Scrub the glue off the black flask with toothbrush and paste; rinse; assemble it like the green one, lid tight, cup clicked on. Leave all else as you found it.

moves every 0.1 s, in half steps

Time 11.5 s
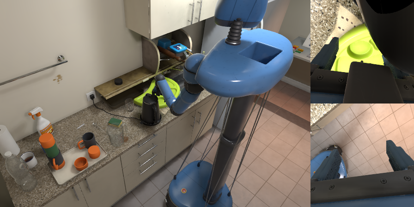C540 R685787678507599514594489531094e645747601 L507793615499599515406494534094e535745532

R500500500500500500497
R487500495501498502500 L500488500
R467502488501496508492 L501472502502500499482
R436506477502492514500 L494446502512500502500
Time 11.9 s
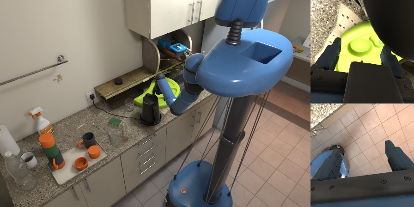C540 R680787676502599514594493533086e644748599 L507789615499599517406493534077e535745532

R404508465502488521490 L484416503525502502471
R385506455504486524500 L484394494534502498500
R377502450503482527495 L491380480541502495488
R375500447501480528500 L504378464547506493500
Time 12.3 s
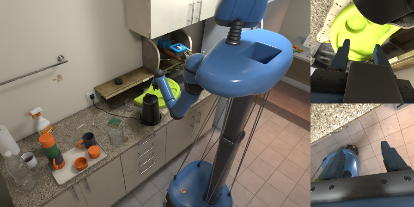C540 R655788666483597516589509545075e636753588 L504765613501590544407485533050e535748525

R375498447501480528494 L519384453552508489500
R375496447498478527500 L525406452547510489500
R375496447497478528494 L524436459535510491500
R375494447497478528500 L518466475522508495500
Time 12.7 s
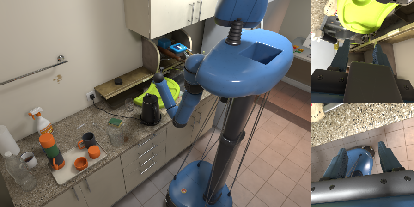C540 R627788654462592510577526558063e630755576 L509747603510572568408481534050e538753511

R375494447495476528495 L508488492509504496500
R375494447493476529500
R376492444490476528494
R377490442490478528500
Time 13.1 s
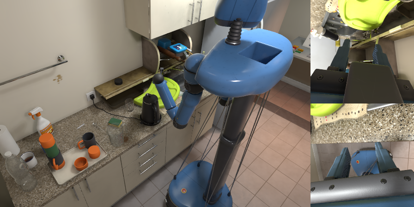C540 R600786642444582497559543568052e627755567 L509746603511571570408481534050e538753509

R378488439488478529495
R382484437488476529500
R382484437488476529500
R382482437487478530500
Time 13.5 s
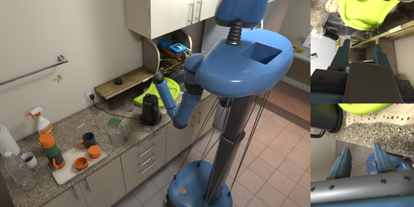C540 R574783628430568479536559572047e628755563 L509746603511571570408481534050e538753509

R384482437487478530500
R384480437488478529500
R384476437488478529497
R386474436491480530497
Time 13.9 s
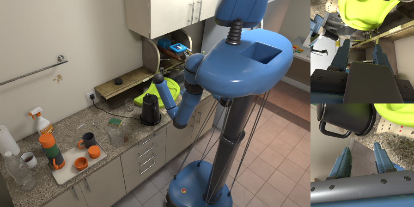C540 R548778614423550461510570570047e628755565 L509746603511571570408481534050e538753509

R386476438491482530500
R390476436492484527497
R395476438492488527500
R414480447494490522500
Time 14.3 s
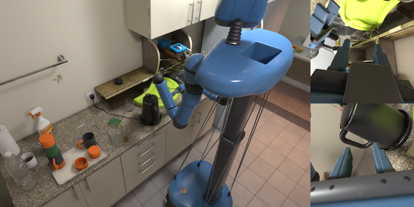C540 R525774600420531449488574566044e626755569 L509746603511571570408481534050e538753509

R439486463496494517500
R465492478498498510500
hold
hold
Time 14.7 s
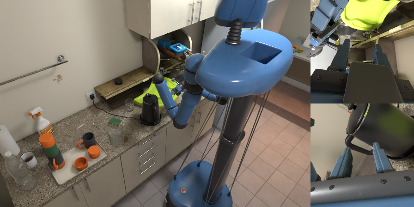C540 R519772596419526447482574565044e623755571 L509746603511571570408481534050e538753509

hold
hold
hold
B502495496
B505487490
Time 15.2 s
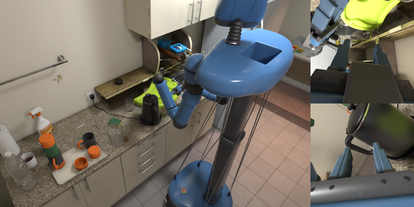C540 R519772597419526448482574565044e624755572 L510746603512570570408481534050e539753510

B508479484
B511471478
B513463472
B516455467
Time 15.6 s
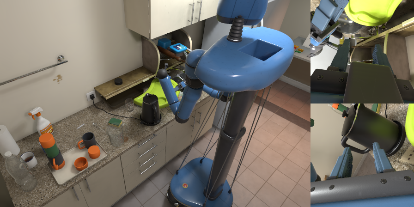C540 R530772614416526453487574566044e633755582 L521746621516570569410481540050e544753526

B518450462
B519446458
B519442456
B520438453
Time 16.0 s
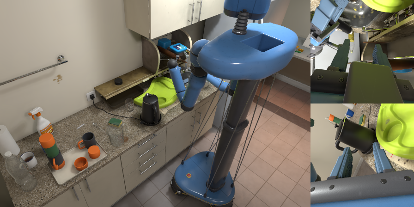C540 R555772645410526464495574567044e653755600 L547746653525570566416481551050e558753555

B521436451
B522435450
B522436451
B522437452
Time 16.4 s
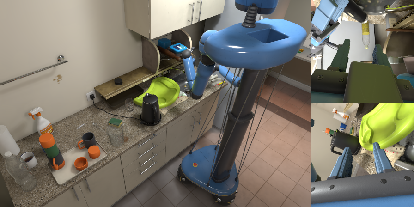C540 R591772677406526478505574567044e680755617 L584746686535571562425481564050e579753588

B521439454
B519443456
B518448460
B516453464
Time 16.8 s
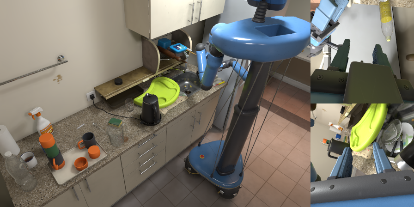C540 R626772701404526491514574566044e706755630 L621746711543571556434481573050e602753614

R496498495 B514459469
B512467474
B510475480
B507482486
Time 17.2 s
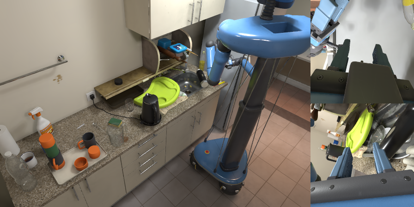C540 R649772713403526499519574564044e723755635 L645746724547571553441481578050e618753629

B504490492
hold
hold
hold
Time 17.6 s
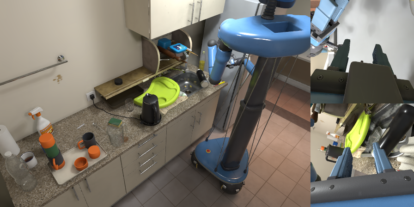C540 R652772715403526501520574564044e725755636 L648746725548571552442481579050e620753631

hold
hold
hold
R516500491 L509524496493502503500 B500500500
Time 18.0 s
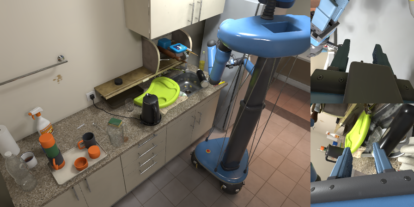C540 R652772714403526501521574564044e725755636 L648746725548571552442481579050e620753631

R532498478500500500497 L512554486486504508500
R553498460500498500500 L519588474476504515500
R570500446 L525616467466506521500
R581500441 L531630465462506527500
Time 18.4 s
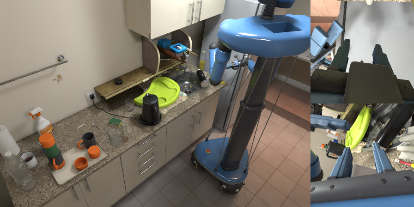C540 R662772707404526500520574564041e727755627 L652765720541583536446490584050e622754629

R580500444 L533634466463506531500
R560500457500500500500 L532630467468506531500
R538500471 L525622467475506528500
R516500487500500500500 L517592473483504522500
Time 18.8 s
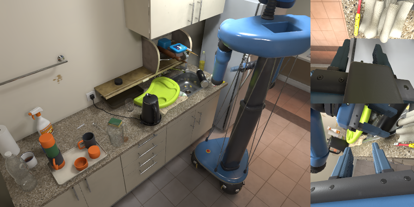C540 R676772697403526501521574564041e725754617 L658794713522597513451499587050e626753630

R503500497 L511560480491502515500
R499500498 L507528491
L503508497498500501500
L500500500
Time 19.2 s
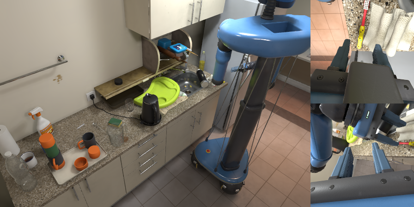C540 R677772696404526501521574564041e725754616 L660802710515599508452500588050e627753630

hold
L500502500500500500490
L497510497499500503500
L491524493498498505470
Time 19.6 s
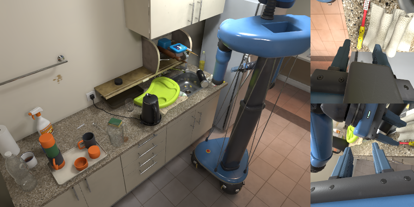C540 R677772696403526501521574564041e725754616 L660803710514599508452500588041e627753630

L486546487495498509500
L481560482494498511489
L482560484494498511500
L486552488495498509500
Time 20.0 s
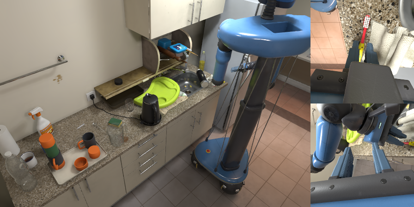C540 R677772696403526501521574564041e725754616 L656815707507600503451500587016e627753629

L494536496498498505500
L497522499
L500510500
hold
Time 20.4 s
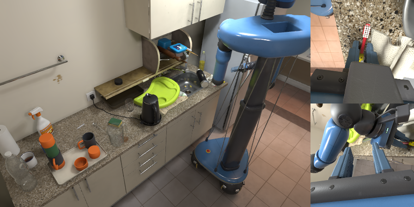C540 R677772696403526501521574564041e725754616 L655821706504600502450500586016e627753630

hold
hold
L500502500
L500506500
L500510500
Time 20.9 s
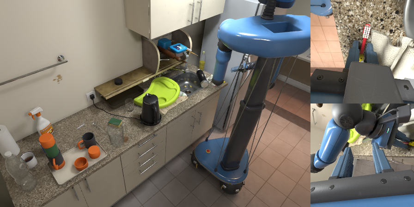C540 R677772696403526501521574564041e725754616 L655822706504600503450500586016e627753630

L499512498
L500500500
hold
L500502500
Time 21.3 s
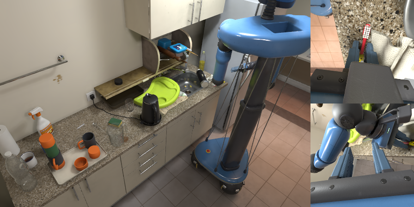C540 R677772696403526501521574564041e725754616 L655822707504600503450500586016e627753630

hold
hold
hold
hold
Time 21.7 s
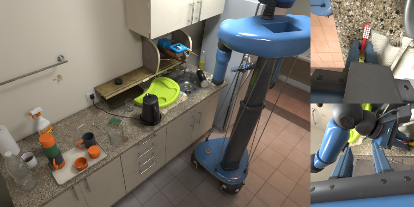C540 R677772696403526501521574564041e725754616 L655822706504600503450500586016e627753630

L499504498
L499510498
L499512498
L500500500
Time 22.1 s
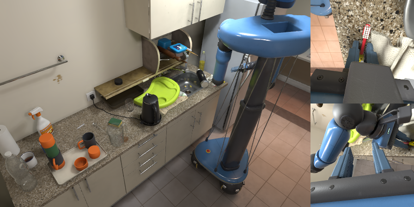C540 R677772696403526501521574564041e725754616 L655822706504600503450499586016e627753630

hold
L500502500
hold
hold
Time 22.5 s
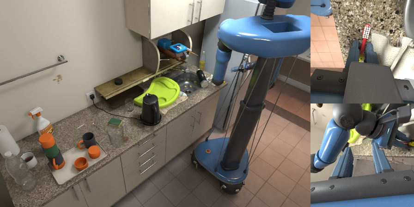C540 R677772696403526501521574564041e725754616 L655822706504600503450500586016e627753630

hold
L499502498
L497500499
L497500499
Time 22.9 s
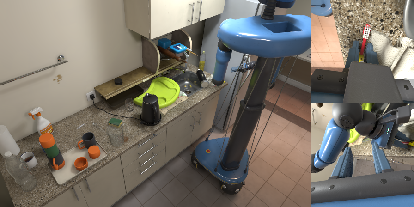C540 R677772696403526501521574564041e725754616 L655822706504600503450500586016e627753630

hold
L499500498500500500484
hold
hold
hold
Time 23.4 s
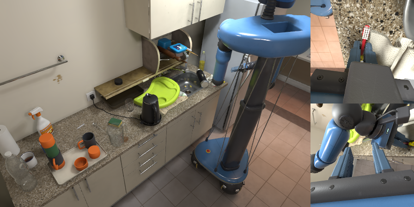C540 R677772696403526501521574564041e725754616 L655822706504600503450500587008e627753629

hold
hold
L500498500
L500484500
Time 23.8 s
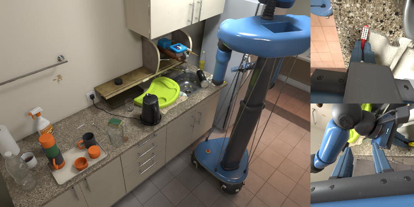C540 R677772696403526501521574564041e725754616 L655821706504600502450500587007e627753629

L500468500
L500462500
L500464500
L500476500
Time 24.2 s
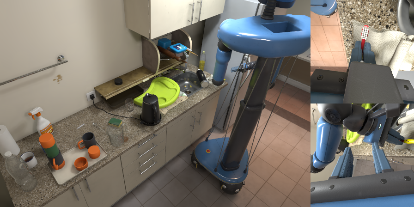C540 R677772696403526501521574564041e725754616 L655814706504600503450500586007e627753629

hold
hold
hold
L485480506509508496500
R495498504 L466456512523516492500
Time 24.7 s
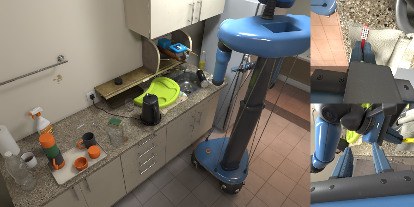C540 R677772696403526501521574564041e725754616 L654811707506600505452498588007e626754627

R476498519 L442428518540526492500
R450496536500498500500 L424404526553534492500
R425494558 L417392529565536494500
R411494573 L419394528570536496500
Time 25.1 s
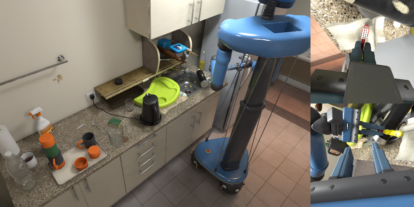C540 R667771704403526500520574564041e727755625 L639792712517590539472466590007e621755611

R423494565 L436414523560526498500
R446496547500504500500 L457438516543516499500
R473498524 L480468509524508501500
hold
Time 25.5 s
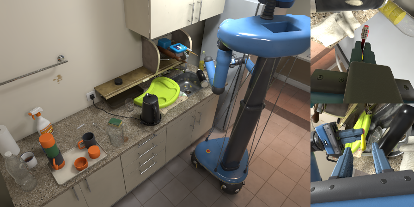C540 R654771715403526500520574564041e725755636 L628778715525573564484438577007e621755601

hold
R502498499
hold
hold
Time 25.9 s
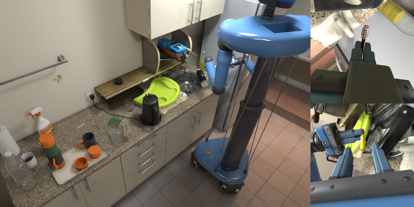C540 R654770715403526501521574564041e726755636 L629778715525572564484438576007e622755600

hold
L500500500
L500500500
hold
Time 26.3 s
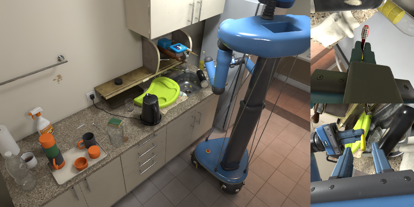C540 R654770715403526501521574564041e725755636 L629778715525572564484438577007e622755600

hold
hold
R487504499
R470508500
R454512500
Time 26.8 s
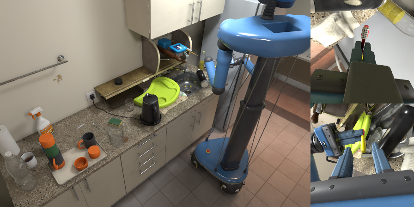C540 R651771715403526501521574564041e725755636 L629778715525572564484438577007e621755600

R445514499
R445514499
R452512501
R463510500
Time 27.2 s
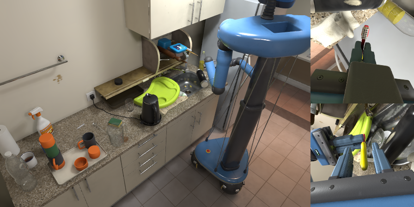C540 R639774715403526501520574564041e723755639 L629778715525572564484438577007e621755600

R476506499
R489502500
hold
hold
R502500499500500500460
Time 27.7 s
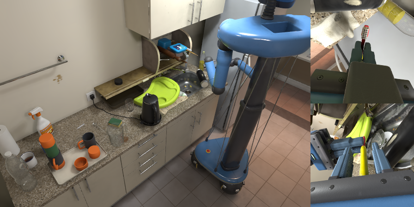C540 R636775715403526501521574564041e722755640 L629778715525572564484438577007e622755600

hold
hold
hold
hold
hold
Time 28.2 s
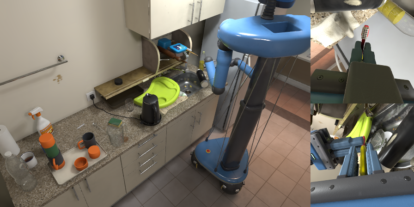C540 R636776715403526501521574564015e723755640 L629778715525572564484438577007e621755600

hold
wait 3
L500502500500500500523
hold
hold
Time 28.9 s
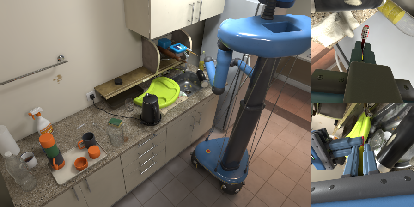C540 R636776715404526501521574564011e723755640 L628778715525572564484438577007e622755600

hold
L501500502
hold
L498494494
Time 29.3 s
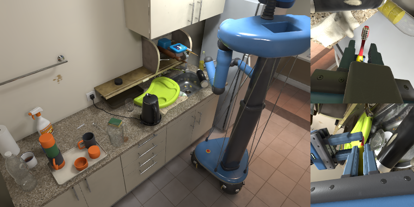C540 R636775715403526501520574564011e723755640 L628778715525572564484438577030e622755600

L494482485
R501500502504498498500 L490470476500502500500
R502502504510498498500 L485460470499506503500
R504510509525496493500 L482466484498520512500
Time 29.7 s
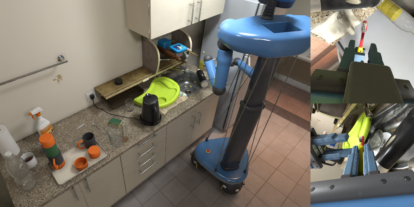C540 R636776716404527501521570569011e722755641 L626771710526573563488438577030e622755598

R507520517545492489500 L484490509496538526500
R508526525560486483500 L487514530492552536500
R513530531569482479500 L484532539485562546500
R517532534575480477500 L482540538482568549521
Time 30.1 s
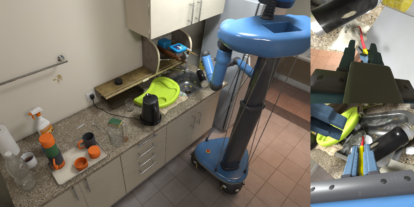C540 R639782721408538506518527595011e722755643 L622775716526586545539448576030e620755614

R518532532577478476500 L476542534480570550500
R520528531576474474500 L472546536479572548540
R520526531573472473500 L471554543481574543540
R520526533573470473500 L476560545481574536540
